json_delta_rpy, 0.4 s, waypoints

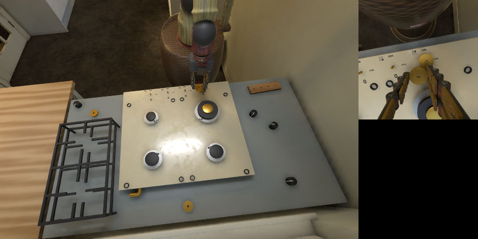R 324 -35 111, 1 2 -100, 21 98 2, 38. Base. Camera 781 -193 747, -42 5 -91, 18 98 -4

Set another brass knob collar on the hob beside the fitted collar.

{"arm": {"position": {"x": -22.8, "y": -62.3, "z": -13.8}, "rotation": {"roll": -1.0, "pitch": 0.5, "yaw": -5.3}, "grip": 0.21}, "base": {"forward": 0.1, "left": 0.0, "turn_left": 0.0}}
